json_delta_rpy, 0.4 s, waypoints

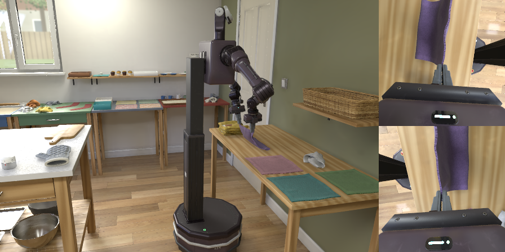R 262 -127 140, 11 17 -98, 99 -4 10, 2. L 265 100 140, 10 -34 -93, -99 -2 -10, 1. Base. Camera -556 -1789 676, 22 94 -27, 97 -23 0

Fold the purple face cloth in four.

{"right": {"position": {"x": -23.9, "y": 0.5, "z": -36.6}, "rotation": {"roll": 0.3, "pitch": 1.4, "yaw": 0.2}, "grip": 0.00}, "left": {"position": {"x": -23.9, "y": -0.6, "z": -36.4}, "rotation": {"roll": 0.3, "pitch": 0.9, "yaw": -0.6}, "grip": 0.00}, "base": {"forward": 0.0, "left": 0.1, "turn_left": 0.0}}
